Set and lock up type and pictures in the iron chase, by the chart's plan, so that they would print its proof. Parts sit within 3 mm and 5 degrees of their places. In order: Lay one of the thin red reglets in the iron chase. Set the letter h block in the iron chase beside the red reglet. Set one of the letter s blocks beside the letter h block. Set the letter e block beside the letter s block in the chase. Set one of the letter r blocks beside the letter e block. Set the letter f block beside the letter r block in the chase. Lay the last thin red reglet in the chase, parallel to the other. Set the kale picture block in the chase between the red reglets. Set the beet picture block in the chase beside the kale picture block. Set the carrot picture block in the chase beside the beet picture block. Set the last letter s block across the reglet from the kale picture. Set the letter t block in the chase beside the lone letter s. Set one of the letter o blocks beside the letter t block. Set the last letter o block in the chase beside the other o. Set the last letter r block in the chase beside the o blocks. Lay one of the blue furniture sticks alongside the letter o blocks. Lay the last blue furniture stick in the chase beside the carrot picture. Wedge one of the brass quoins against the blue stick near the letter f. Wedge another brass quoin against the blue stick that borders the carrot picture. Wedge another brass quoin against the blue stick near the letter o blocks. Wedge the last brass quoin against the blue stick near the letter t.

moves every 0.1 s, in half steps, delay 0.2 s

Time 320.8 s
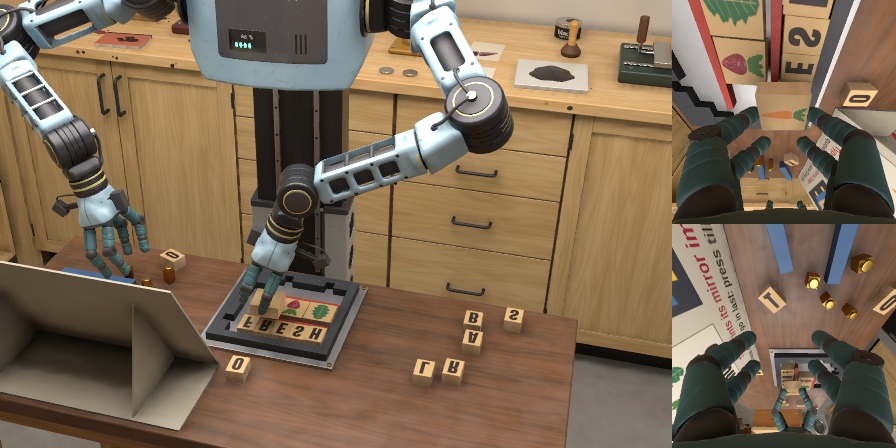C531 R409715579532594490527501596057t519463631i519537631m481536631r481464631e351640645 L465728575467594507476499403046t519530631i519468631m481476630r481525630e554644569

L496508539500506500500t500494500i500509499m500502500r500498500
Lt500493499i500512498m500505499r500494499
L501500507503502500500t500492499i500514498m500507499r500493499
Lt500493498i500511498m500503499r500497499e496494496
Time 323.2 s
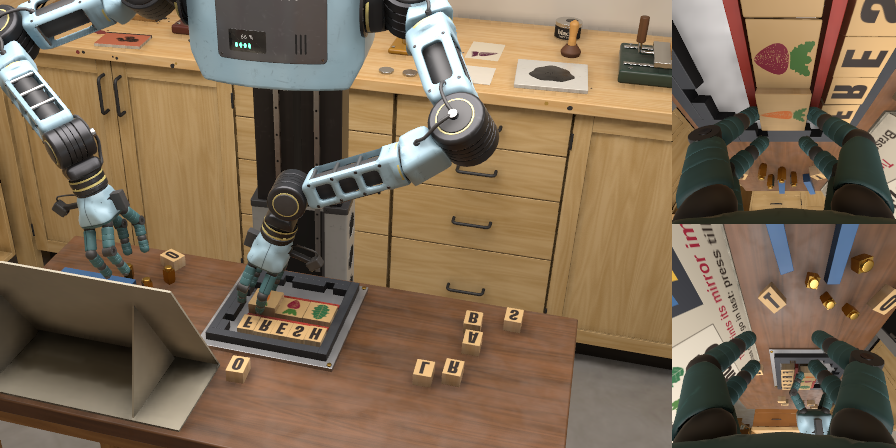C531 R409715578532594490527501596057t519463631i519537631m481536631r481464631e351640645 L464735581470595508473499404046t519530631i519468631m481475631r481525631e549649570

Lt500504500i500497500m500496500r500504500
Lt500505500i500495500m500494500r500506500
Lt500506500i500494500m500491500r500509500
Lt500503500i500498500r500508500
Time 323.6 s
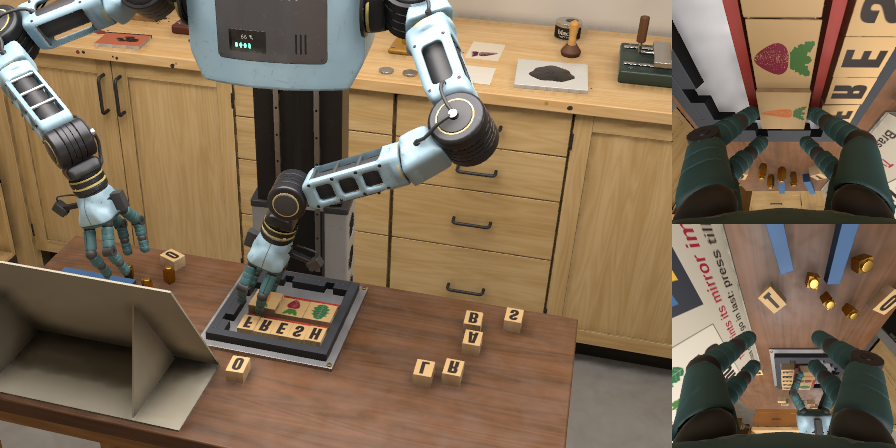C531 R409715578532594490527501596057t519463631i519537631m481536631r481464631e351640645 L464735581470595508473499404052t519534631i519465631m481472631r481528631e549649569

hold
Lm500497500
Li500501499
L501498501
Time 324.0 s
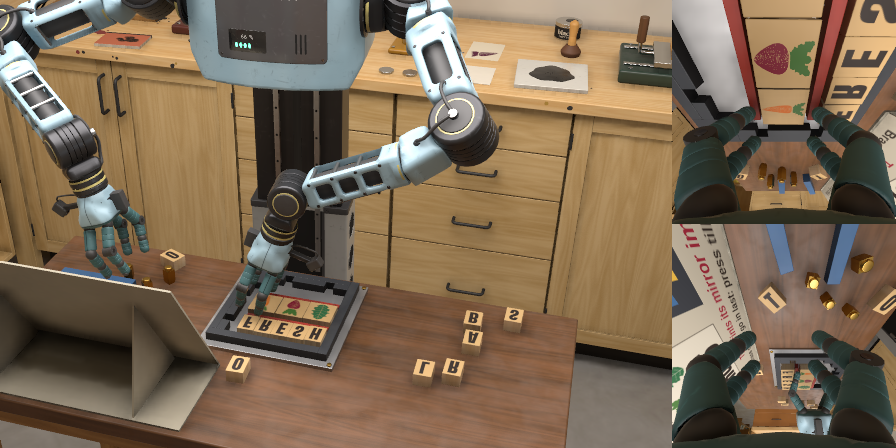C531 R409715578532594490527501596057t519463631i519537631m481536631r481464631e351640645 L464735581470595508473499404058t519537631i519463631m481465631r481535631e549649569

L501488501i500501500
L504476502
L518466502
L538464500
L567470498e561464506
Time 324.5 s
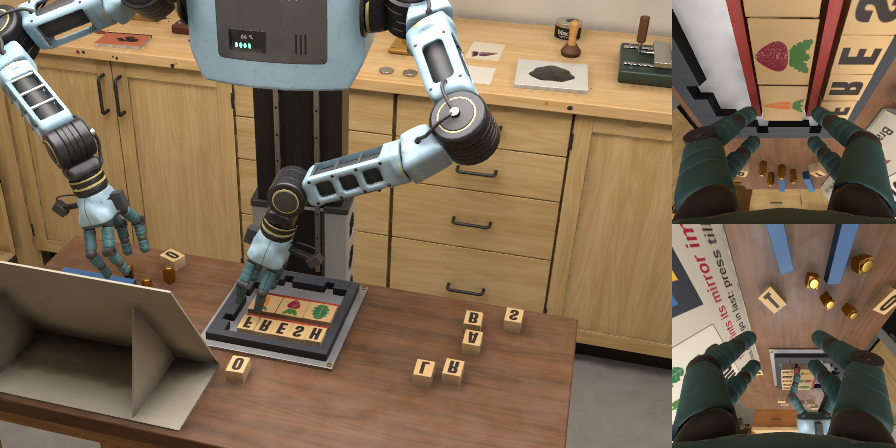C531 R409715578532594490527501596057t519463631i519537631m481536631r481464631e351640645 L466731581470595508473499404057t519537631i519464631m481464631r481536631e550648569

L595476496
L625480496
L647480494501500501500
L660482493
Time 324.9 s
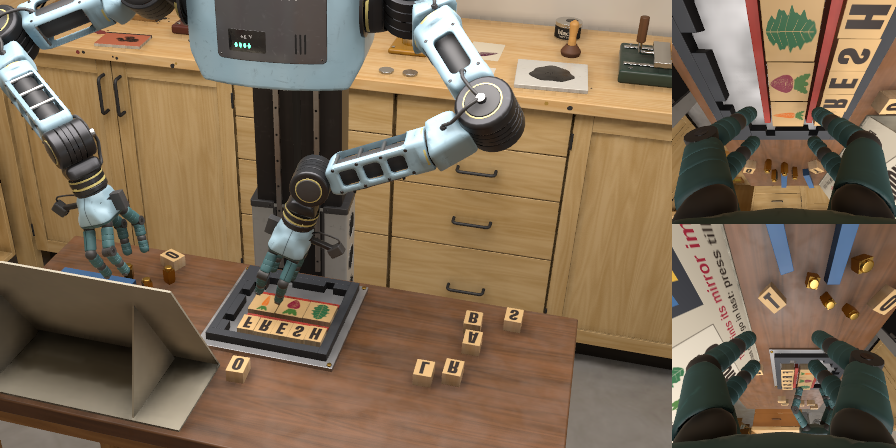C531 R409715578532594490527501596057t519463631i519537631m481536631r481464631e351640645 L479728580470595507473499404057t519537631i519464631m481464631r481536631e564641572

L666484493501502501500e624438598
L666488493e611438610
L664492495
L664498495501500501500
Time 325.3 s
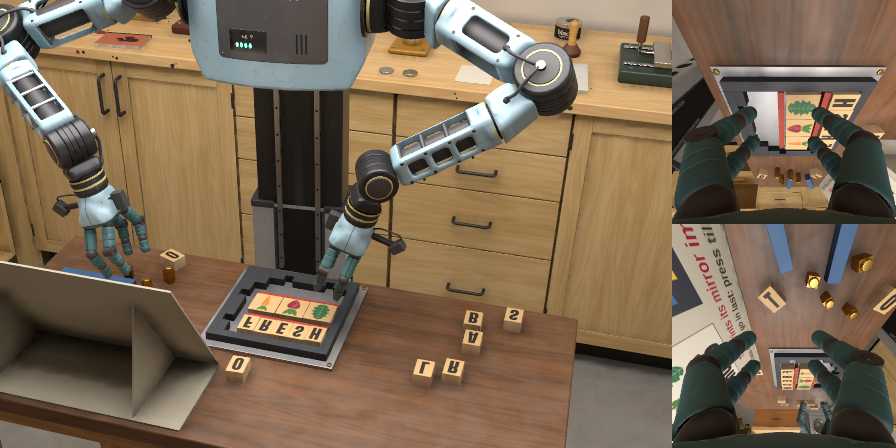C531 R409715578532594490527501596057t519463631i519537631m481536631r481464631e351640645 L506725579469595508472499404057t519537631i519464631m481464631r481536631e586631588

L664502495
L666508493
L666512493503502500500
L666516493
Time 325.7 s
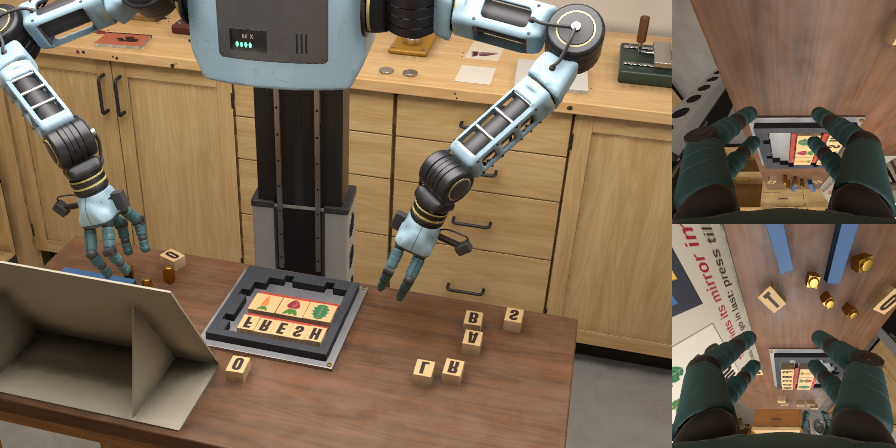C531 R409715579532594490527501596057t519463631i519537631m481536631r481464631e351640644 L533725578468594508472499404057t519537631i519464631m481464631r481536631e597624609

L663518493e509488560
L649518493500500500500
L629518495
L599514498
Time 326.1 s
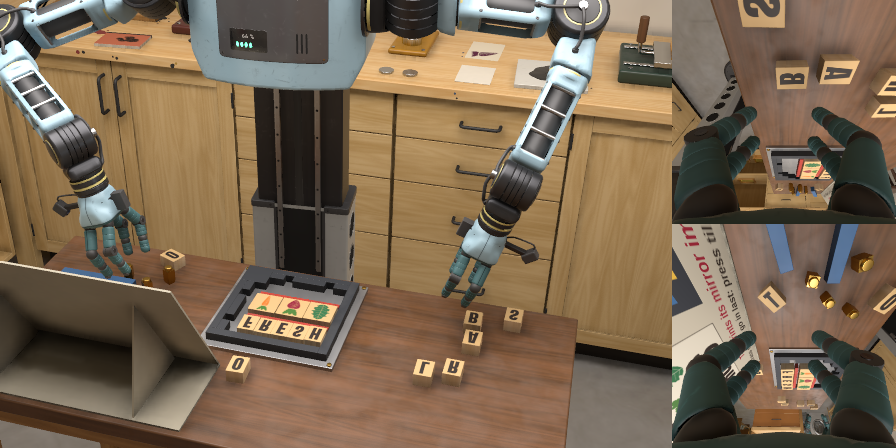C531 R409715578532594490527501596057t519463631i519537631m481536631r481464631e351640644 L560728577467594510472500404057t519537631i519464631m481464631r481536631e600621620

L572510498
L541506500
hold
L504500502
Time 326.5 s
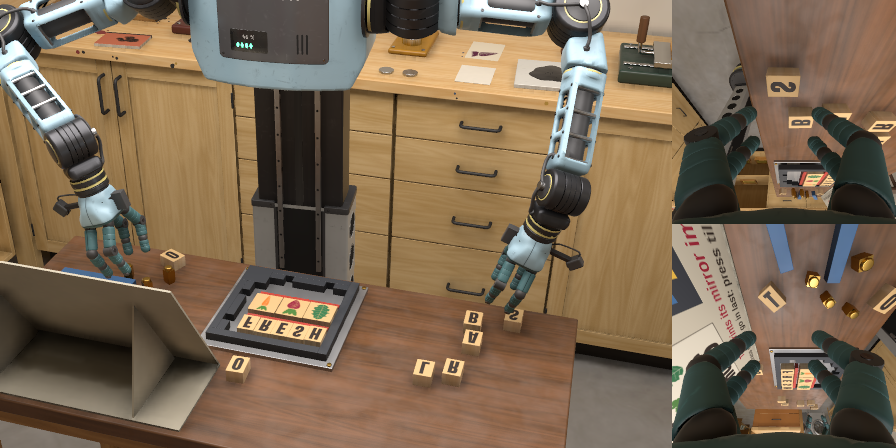C531 R409715578532594490527501596057t519463631i519537631m481536631r481464631e351640644 L575730576467594510472500404057t519537631i519464631m481464631r481536631e600621622

hold
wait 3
L497498503
hold
hold
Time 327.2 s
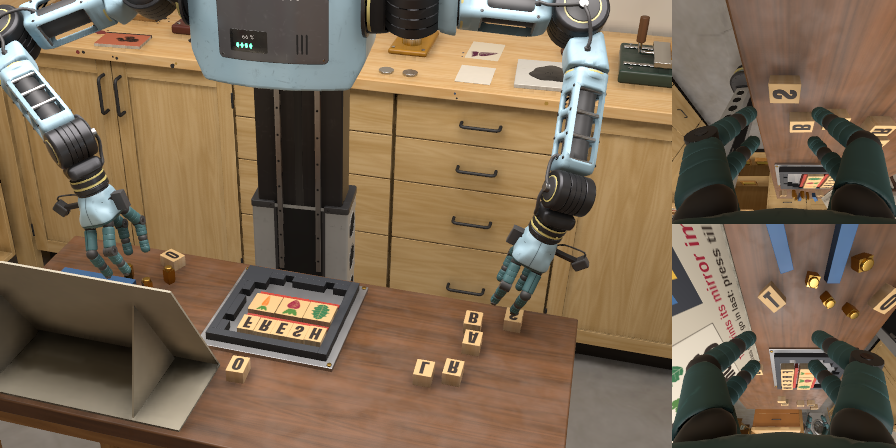C531 R409715578532594490527501596057t519463631i519537631m481536631r481464631e351640644 L575730576468594510472500404057t519537631i519464631m481464631r481536631e600621622

hold
L497516503500502500500t500495500i500505500m500504501r500496501
L497534503
L496544501501502501500t500498500i500504500m500504500r500496500
L497544500t500494499i500509499m500510499r500490499
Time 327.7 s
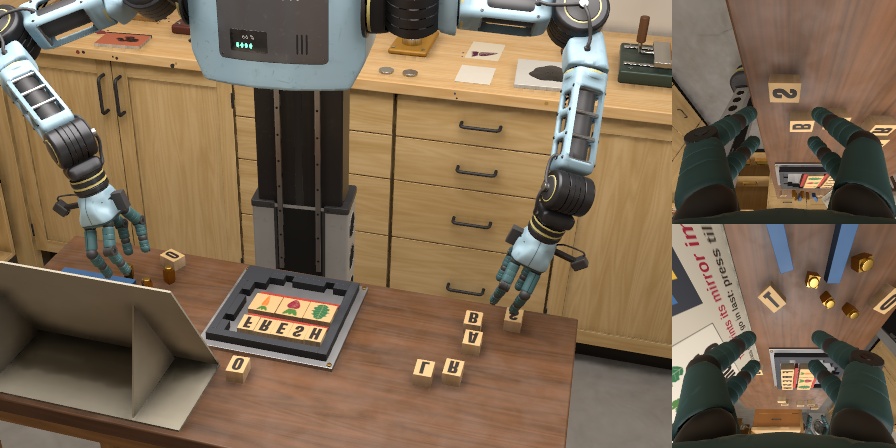C531 R409715579532594490527501596057t519463631i519537631m481536631r481464631e351640644 L575732576468594510471500404050t519533631i519467631m481467631r481533631e600622619

L499536501t500499500i500501500m500501500r500499500
L500526503i500499500r500501500
L500516503
hold
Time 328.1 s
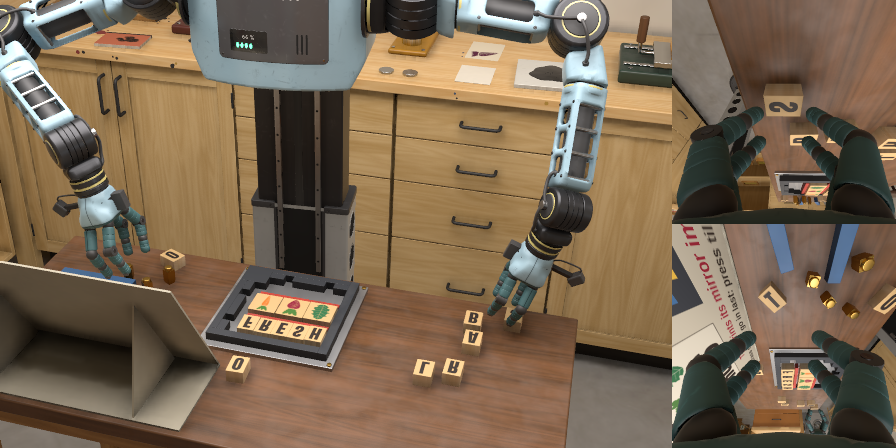C531 R409715578532594490527501596057t519463631i519537631m481536631r481464631e351640644 L574738576467594511470500404043t519530631i519471631m481471631r481529631e598624613

hold
hold
hold
R499504499500510500500t500505500i500495500m500496500r500504500 Lt500495500i500505500m500505500r500495500
R499512496500522500500
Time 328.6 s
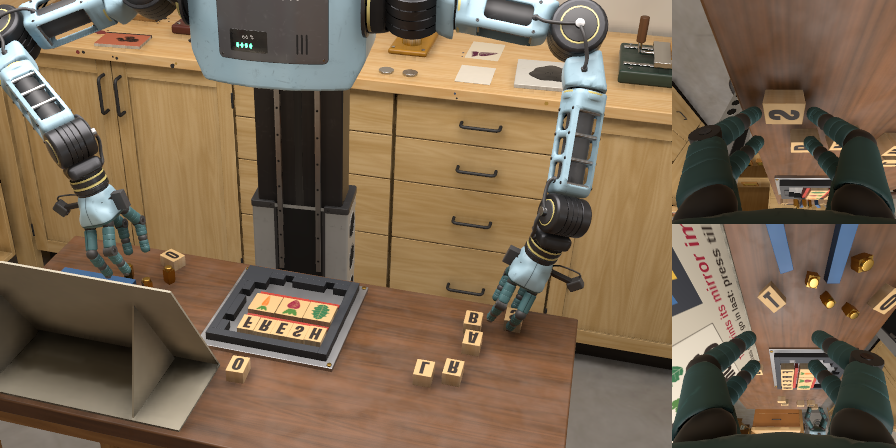C531 R409715578532594490527501596057t519463631i519537631m481536631r481464631e351640644 L574740576467594511471500404046t519531631i519469631m481469631r481531631e598625612

R497522491500540500500t500501500i500499500m500499500r500501500 L500496503t500494500i500505500m500505500r500495500
R495530486500556500500t500504499i500493499m500493499r500507499e504510499 Lt500498500i500501500m500502500r500499500
R494540481499574499500t500501500i500499500m500499500r500501500e507516499 Lt500495498i500507498m500507498r500493498
R491548478499586499500t500505499i500494499m500494499r500506499 L499494501t500492498i500513497m500512497r500488497
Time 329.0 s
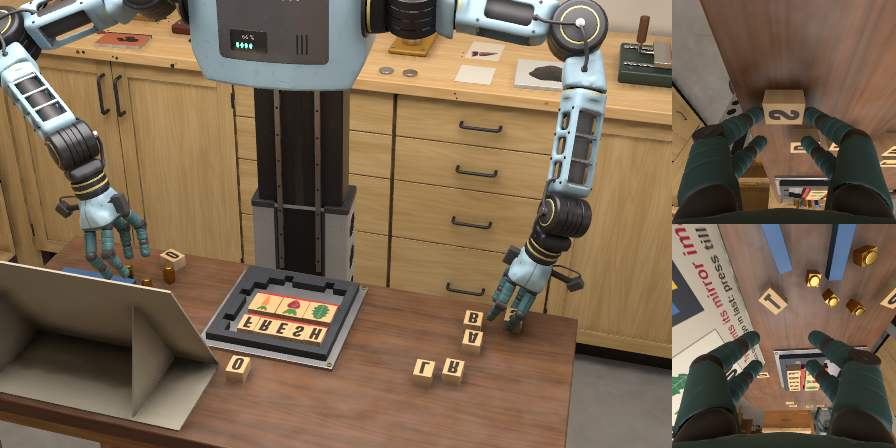C531 R409718577530594486541500591050t519467631i519533631m481533631r481467631e351642645 L575740576467594511470500404038t519526632i519472631m481473631r481527631e598624612

R492550480499586499500t500499500i500501500m500501500r500499500 L499472501t500490497i500517496m500515496r500485496
R492546483499578499500t500499500 L496446501i500516496m500510497r500490497
R493536487499560499500 L484428507t500489497i500517495m500507498r500493498
R493524493497544500500 L466424510t500490498i500515496m500502500r500499500
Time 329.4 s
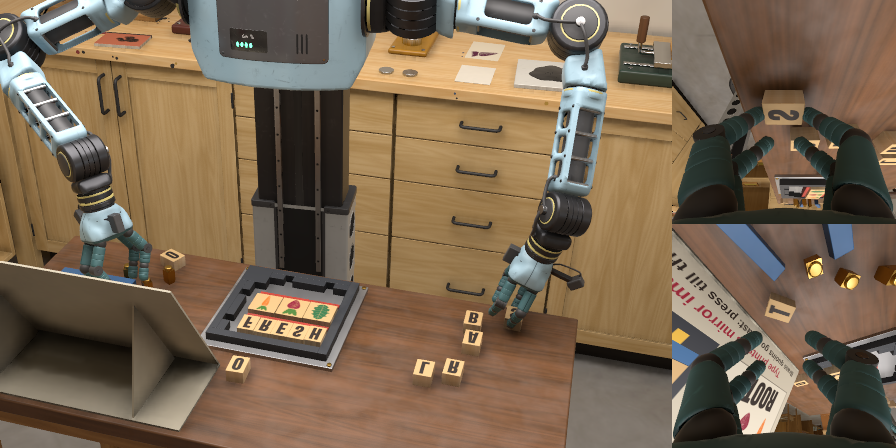C531 R407726573521594474578500563044t519470631i519530631m481530631r481470631e353646644 L574737576467594510470500404035t519525631i519474631m481485628r481515628e599623616

R494514497499526501500 L437440515t500492498i500512497m500498501r500502501
L410458518t500494499i500510498m500495502r500505502
R500502500 L380474521t500495499i500508498m500493502r500507502
R500500500500500500500 L359478525t500496500i500507499m500494502r500506502
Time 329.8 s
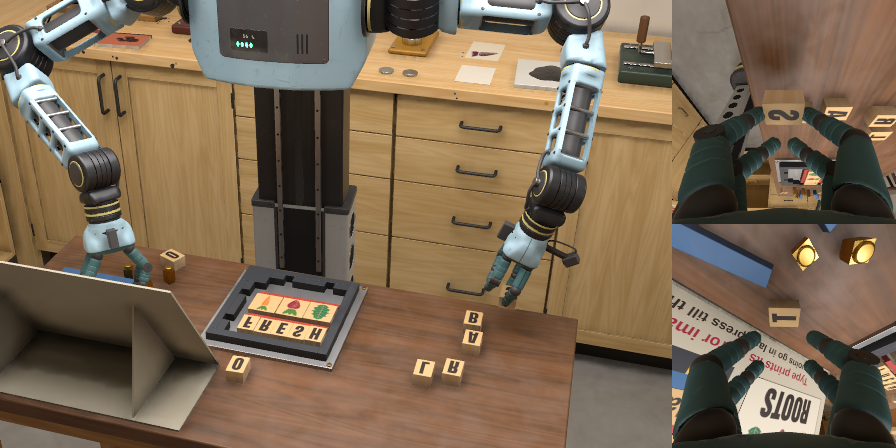C531 R407730571515594469591500542046t519469631i519531631m481531631r481469631e355650644 L568726577467594510471500404035t519525631i519474631m481488628r481513628e600620623

L346484528499498501500i500506499m500495501r500505501
L343488531t500495499i500508498m500499500r500501500
L342498530
L342506530500498503500
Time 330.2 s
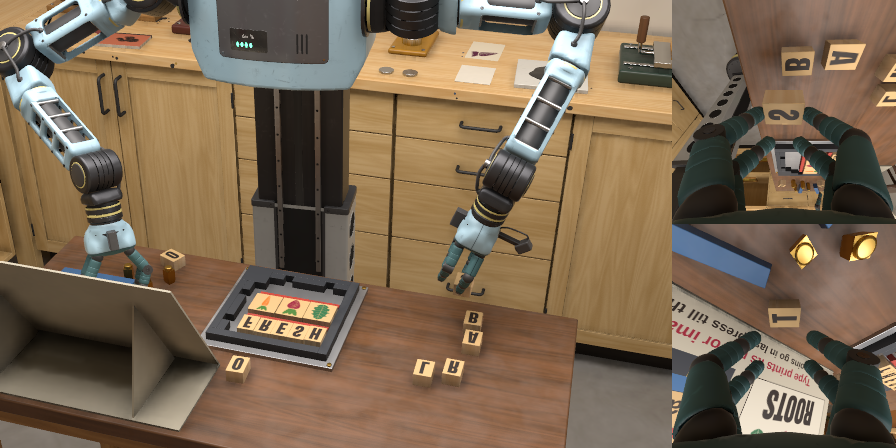C531 R407730571514594469591500541046t519469631i519531631m481531631r481469631e355650644 L545723581468594510471500404036t519525631i519473631m481481630r481519630e599621617

L342514530
L345520530t500494499i500510498m500502500r500498500
L357522529t500493498i500511497m500503499
L376522525e424562407
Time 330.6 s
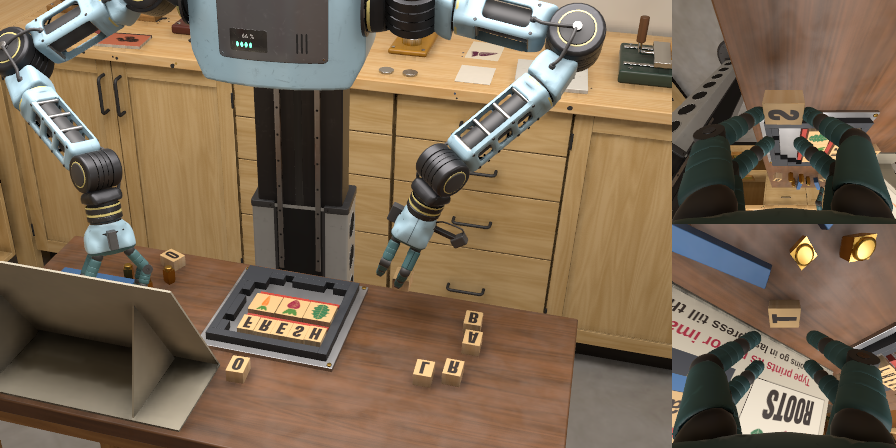C531 R407730571514594469591500541046t519469631i519531631m481531631r481469631e355650644 L518725585468594510471500404036t519525631i519473631m481482630r481519629e593630599

L404520521t500494499i500510498m500501500
L432514515500498500500t500495499i500509498m500499500r500501500
L461508509
Lt500495499i500508498m500498500r500502500
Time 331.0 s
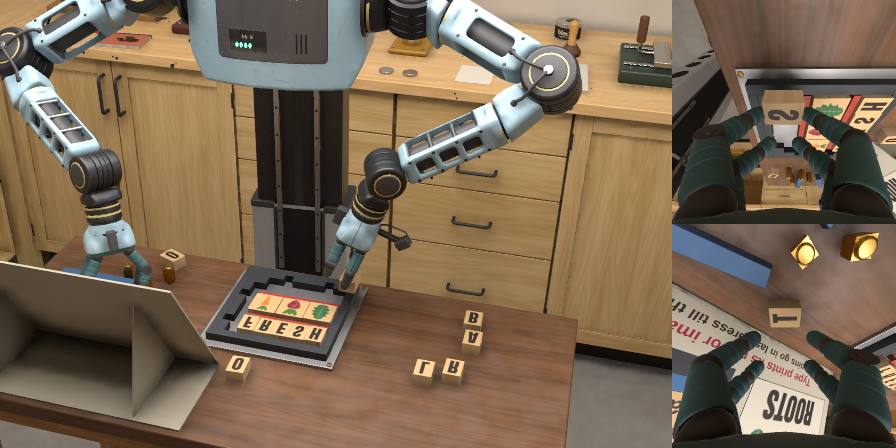C531 R406730571514594469591500541046t519469631i519531631m481531631r481469631e355650644 L498729589467594510472500404036t519525631i519474631m481484629r481517629e581639586

hold
L500500503i500509498r500499500
Lt500493499i500511498m500502500r500498500
Li500512497m500503499r500496499
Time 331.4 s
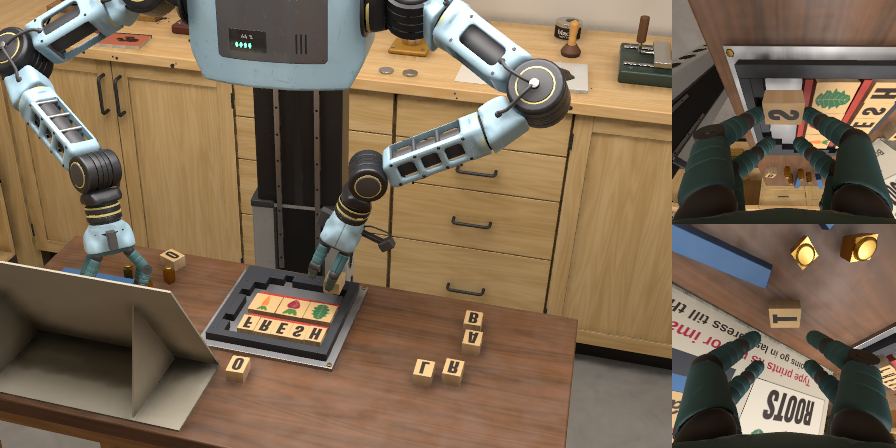C531 R406730571514594469591500541046t519469631i519531631m481531631r481469631e355650644 L495729589467594510472500404036t519525631i519473631m481482629r481519629e580641585

Lt500493498
Lt500494498i500510498m500501500r500499500
R499500501 L504500502t500495499i500508498m500497501r500503501
Lt500496499i500507498m500496501r500504501
Li500507499m500496501r500504501
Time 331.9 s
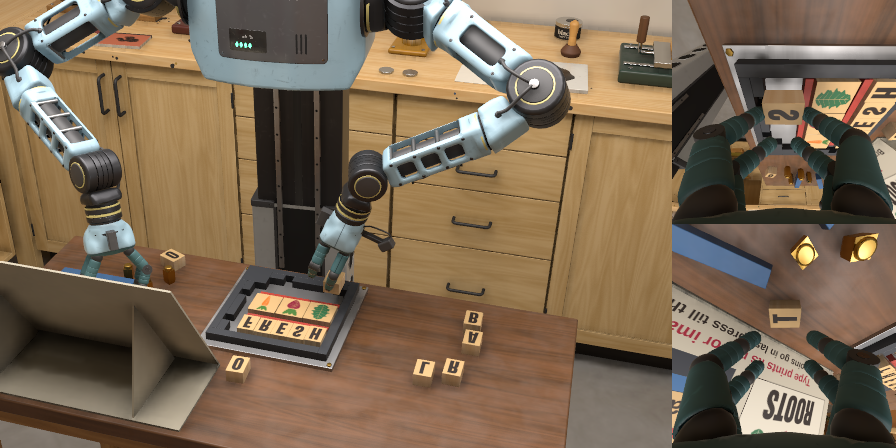C531 R406730571514594469591500541046t519469631i519531631m481531631r481469631e355650644 L495729589467594510472500404036t519525631i519474631m481484629r481516629e580641585

Lm500498500r500502500
Lt500493499i500511498m500503500r500498500
Lt500492499i500514497m500505499r500495499
Lt500492498
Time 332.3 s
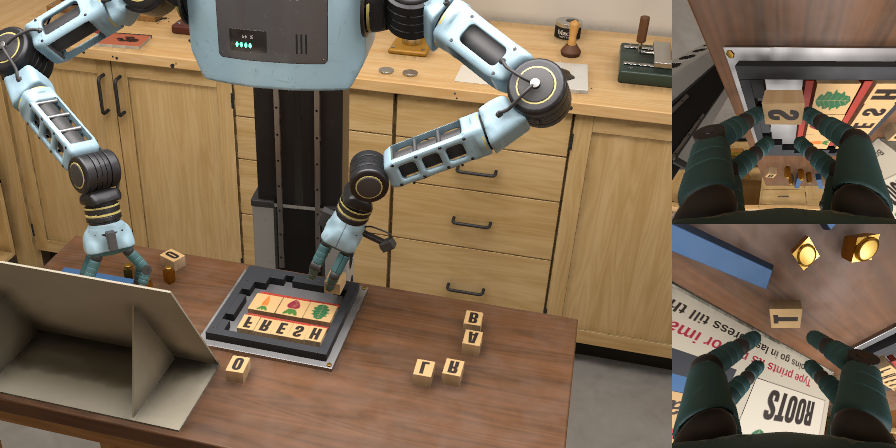C531 R406730571514594469591500541046t519469631i519531631m481531631r481469631e355650644 L495729589467594510472500404036t519525631i519473631m481481629r481519630e580641585

L499504501t500493498i500511497m500502499r500498499
L497512500501500499500t500495499i500509498m500498501r500502501
L497520500t500496499i500507498m500496501r500505501
L499524501500500497500t500497499i500506498m500495501r500506501
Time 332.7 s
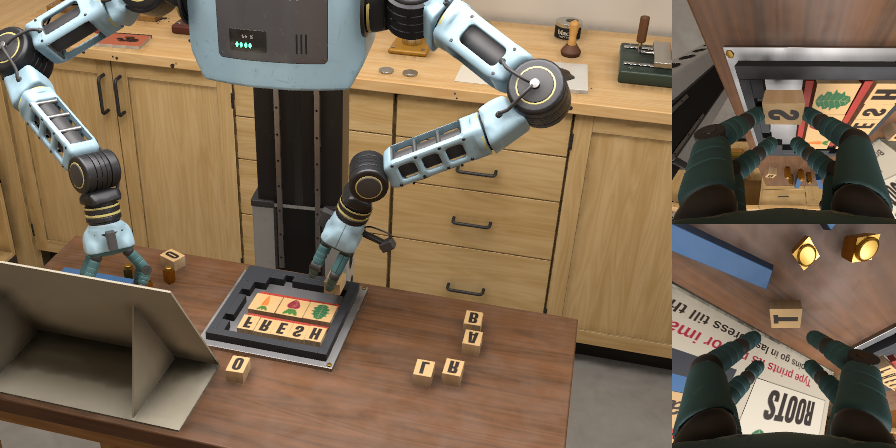C531 R406730571514594469591500541046t519469631i519531631m481531631r481469631e355650644 L495731589467594510472501404036t519525631i519474631m481484629r481516629e579641585

L500522503i500505499m500495501
L501518501i500506499m500497501
L504512502t500493499i500511498m500503499r500496499
L506506500t500490498i500516496m500509497r500490497
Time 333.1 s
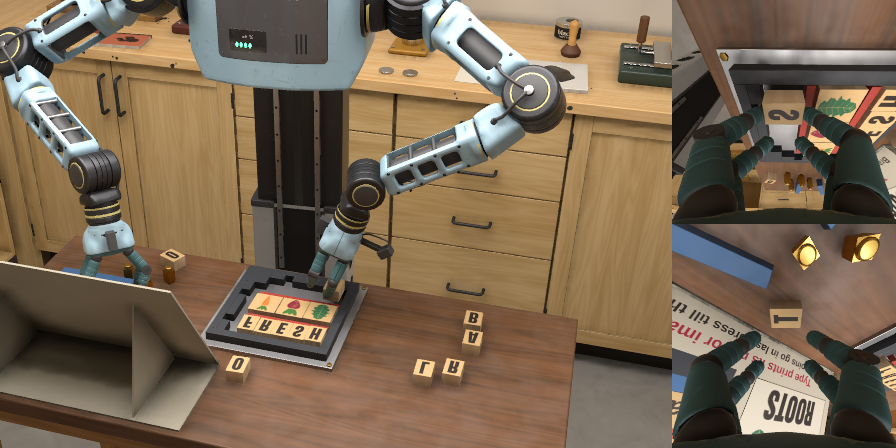C531 R406730571514594469591500541046t519469631i519531631m481531631r481469631e355650644 L494734589468594510472501404036t519526631i519473631m481480630r481521630e578643584

Lt500489497i500518495m500511497r500489497
Lt500490497i500516495m500506498r500494498
Lt500493499i500512497m500499501r500501501
L501500501t500495499i500510498m500494502r500506502
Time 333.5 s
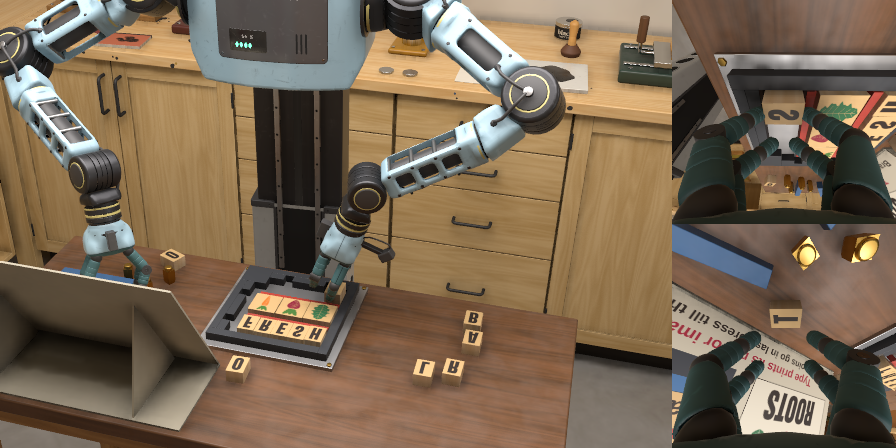C531 R406730571514594469591500541046t519469631i519531631m481531631r481469631e355650644 L495735589468594510472501404035t519525631i519474631m481489628r481512627e578643584

Lt500496499i500508498m500493502r500507502
Li500506499m500493502r500507502
R501502501 Lt500497500i500504499m500497501r500504501
R504516502 Lt500499500i500502500m500501500r500499500
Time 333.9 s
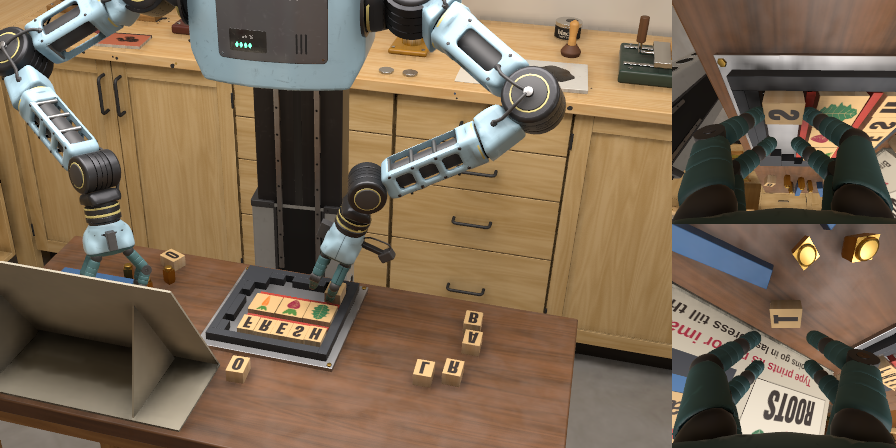C531 R406730571514594469591500541046t519469631i519531631m481531631r481469631e355650644 L495735589468594510472501404036t519526631i519474631m481483630r481518630e578643584

R504532502 Lt500501500i500499500m500503499r500497499
R506540500 Lt500503500i500497500m500500499r500499499
R506540500 L501498501t500505500i500495500m500497500r500503500
R504534502 L501488501t500506500i500494500m500489501r500511501
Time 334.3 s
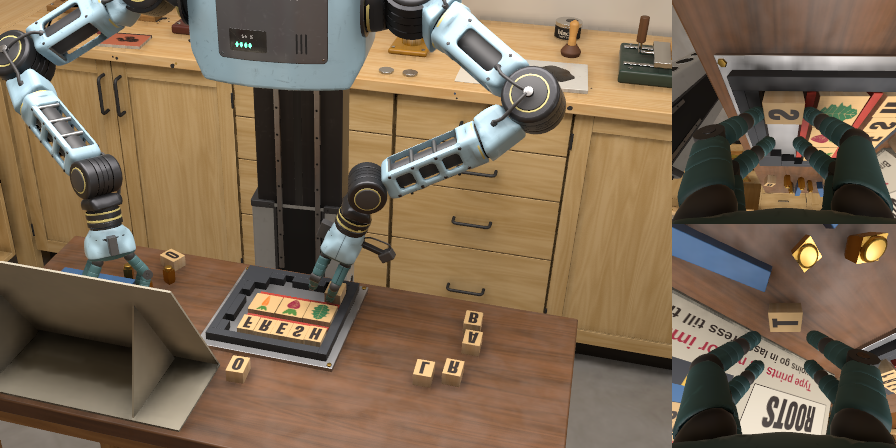C531 R407734571515594469591500542047t519469631i519531631m481531631r481469631e356652644 L495735589468594510472501404039t519527631i519472631m481483629r481517629e578643584

R503526503 L503476500t500503500i500498500m500488502r500511502
L507464493r500509501
R501506501 L516454479t500499500m500494501r500506501
L528448457
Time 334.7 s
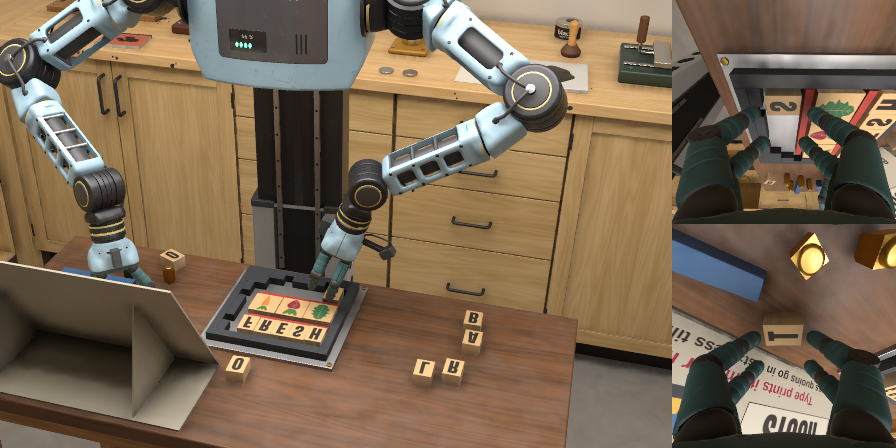C531 R407739571514594469591500541047t519469631i519531631m481531631r481469631e358655643 L496731588468594510472501404048t519532631i519468631m481471631r481528631e579642585

R501500501 L540446438
L555444419
L564446408
L563454406499500501500
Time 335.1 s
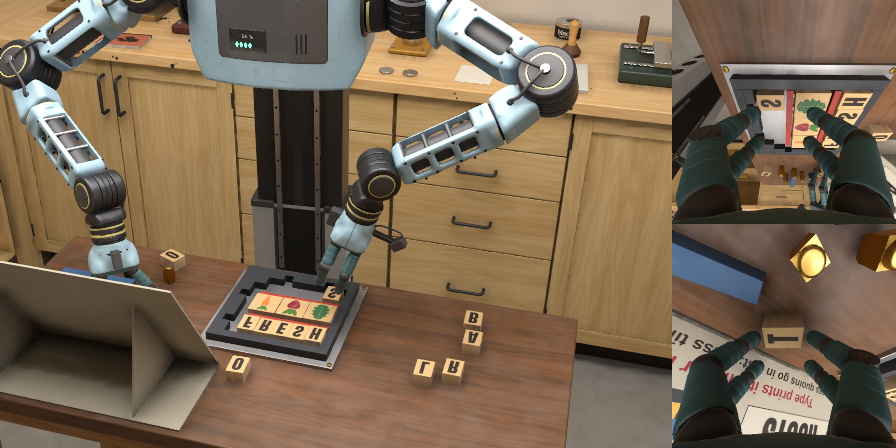C531 R407740571514594469591500541047t519469631i519531631m481531631r481469631e358655643 L502723579469594510472501404047t519531631i519468631m481470631r481531631e585634588

L555464416
L545476434
L533484453
L519492474
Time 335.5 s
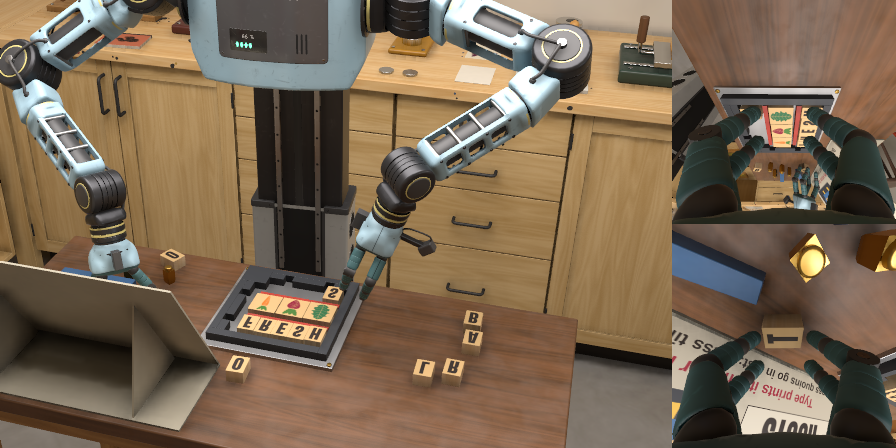C531 R407740571514594469591500541047t519469631i519531631m481531631r481469631e358655643 L512716564468594510472500404047t519531631i519468631m481469631r481531631e589629592

hold
hold
hold
Rt500505500i500495500m500495500r500505500
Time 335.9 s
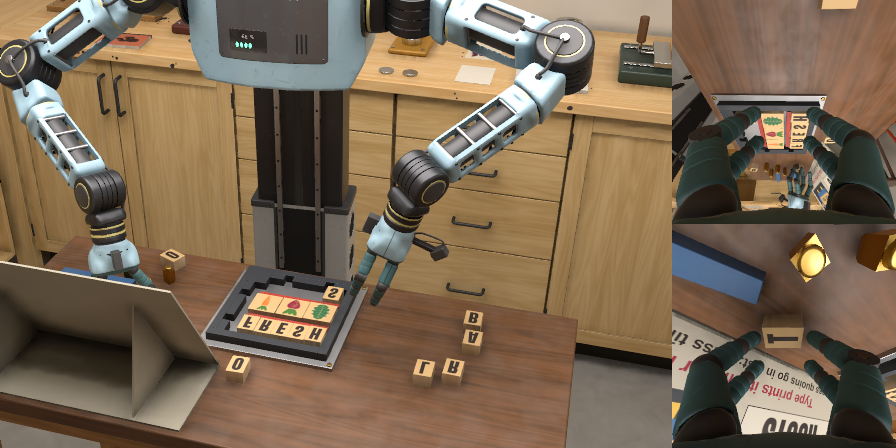C531 R407740571514594469591500541045t519469631i519531631m481530631r481470631e358655643 L514715561468594509472500404047t519531631i519468631m481469631r481531631e589628592

hold
Rt500505500i500495500
Rt500505500i500495500m500495500r500505500
Rt500503499i500495499m500496499r500504499
Rt500506499i500489498m500491498r500509498
Rt500509497i500484495m500487496r500513496
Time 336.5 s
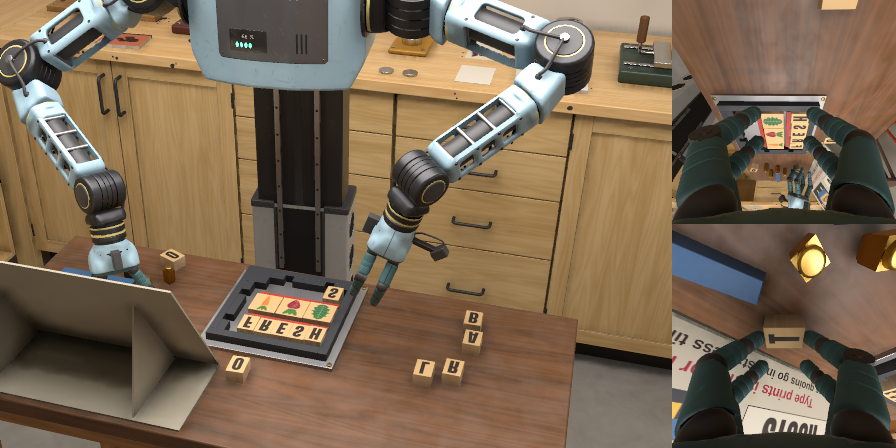C531 R407740571514594469591500541037t519474631i519527631m481524630r481476631e358655643 L514715561468594509472500404047t519531631i519468631m481469631r481531631e589628592

hold
Rt500511497i500483495m500491497r500509497
Rm500495499r500505499
Rt500511498m500498500r500502500
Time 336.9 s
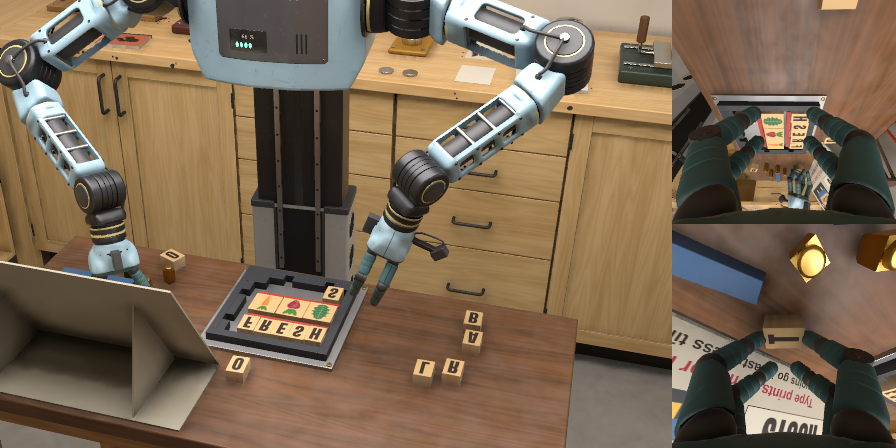C531 R407740571514594469591500541035t519475630i519525631m481512627r481488627e358655643 L514715561468594509472500404047t519531631i519468631m481469631r481531631e589628592

Rt500510498i500485496m500501501r500500501
R501494501t500509498i500487496m500503501r500497501
R501472501t500507499i500489498m500505502r500495502
R501446501t500506499i500491498m500506502r500494502
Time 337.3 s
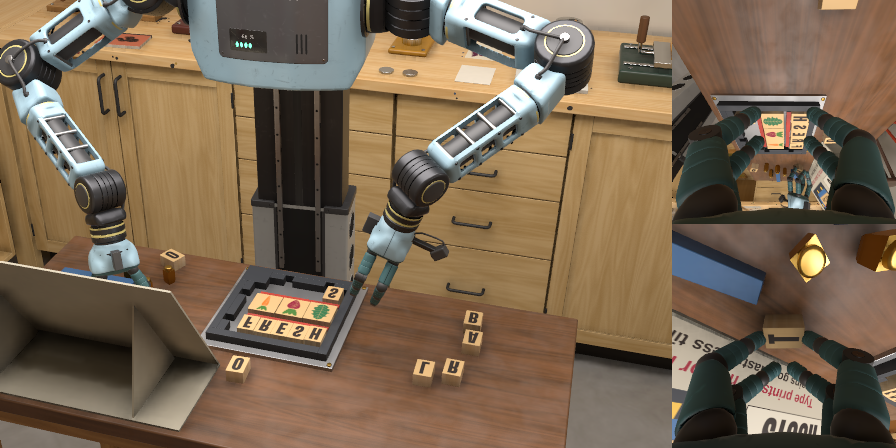C531 R407740571514594469591500541035t519475631i519526631m481512627r481489627e358655643 L514715561468594509472500404047t519531631i519468631m481469631r481531631e589628592

R513430505500496500500i500492499m500505502r500495502
R532428508500490500500t500505499m500504501r500496501e486476494
R559444513500482500500 Le497494494
R584462517500476500500
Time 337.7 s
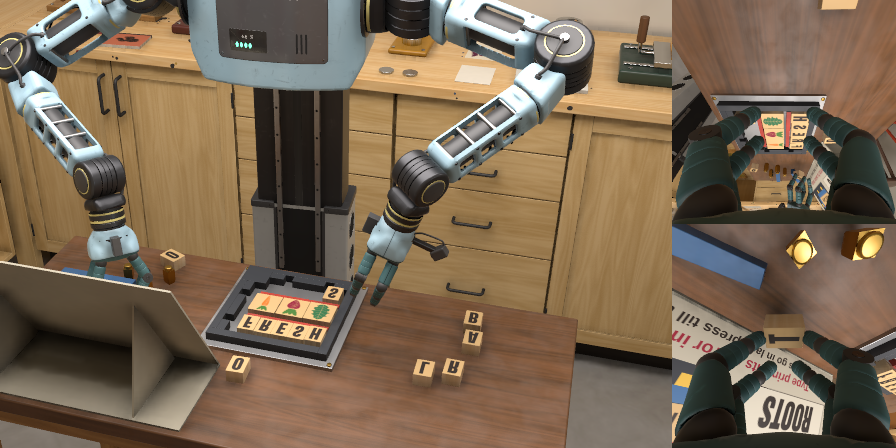C531 R409730571515594469590500543036t519475631i519527631m481517629r481483630e356651644 L514716561468594509472500404047t519531631i519468631m481469631r481531631e589628592

R614476523500468500500i500490498m500499500r500501500
R632480525500464500500t500506499i500489497m500498499r500502499
R645484529500460500500t500507499i500488497m500497499r500503499
R648488529501458499500e562558443
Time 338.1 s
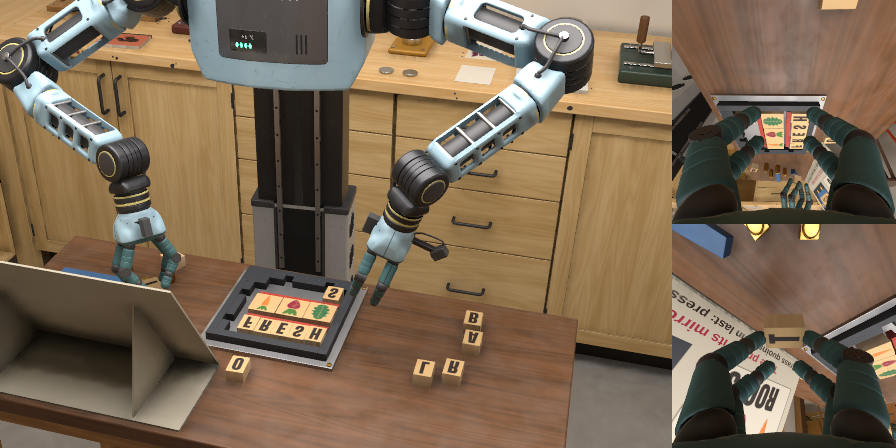C531 R429724575520594473580500560035t519475631i519526631m481517629r481483629e359656639 L514715561468594509472500404047t519531631i519468631m481469631r481531631e589628592

R649492531500458497500i500489497m500499500r500501500e572556439
R649498531500458497500t500506499i500490498m500501501r500499501e579554438
R647504532499458499500t500505499i500492498m500503501r500497501e589552440
R647512532500458500500t500504499i500493498m500504501r500496501
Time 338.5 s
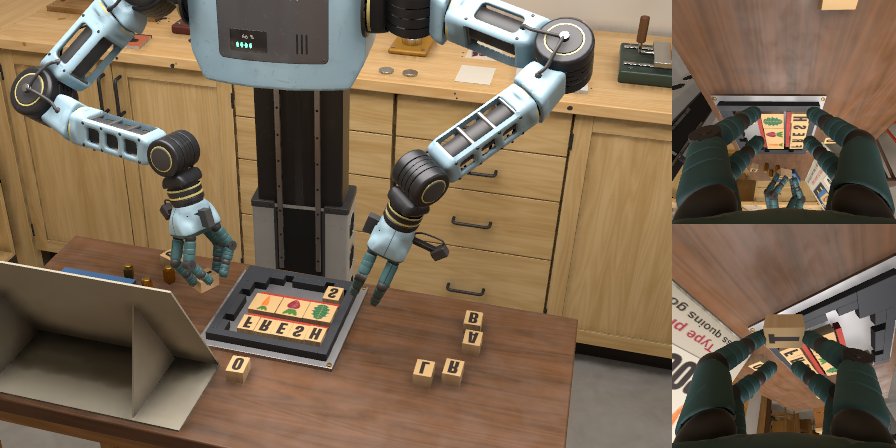C531 R454723580527594478563500577035t519474631i519526631m481517629r481484629e370666629 L514716561468594509472500404047t519531631i519468631m481469631r481531631e589628592

R647516532500456500500t500503499i500495499m500504501r500496501
R645520532500458500500m500504501r500496501
R632522530499462499500t500505499i500492498m500499500r500500499
R614520525500466497500t500508498i500488497m500495498r500505498
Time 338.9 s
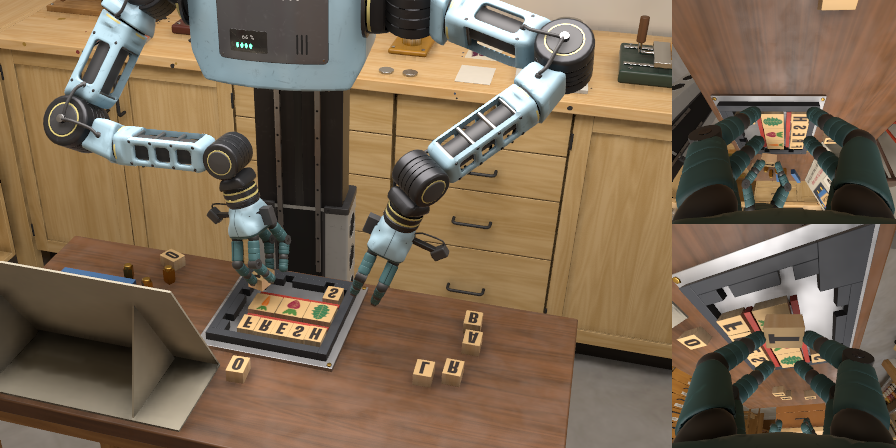C531 R479726585530594486542500591036t519474631i519527631m481521630r481480630e388674620 L514716561468594509472500404047t519531631i519468631m481469631r481531631e589628592

R586516521500474497500t500509498i500486496m500492498r500508498
R560512515500482497500i500485496 L497498503
R534506510i500486496m500497499
R514502506t500507498i500488497m500501500r500499500
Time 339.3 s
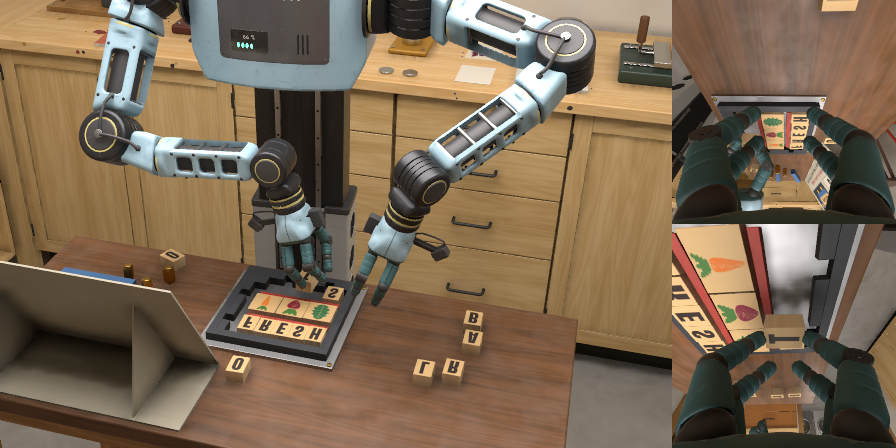C531 R493729588533594490529500596035t519475631i519526631m481514629r481486629e401676616 L514716561468594509472500404047t519531631i519468631m481469631r481531631e589628592

R501500504500498500500t500505499i500491498m500504501r500496501
Rt500504500i500493499m500506502r500494502
Rr500494502
Rt500504499r500497501
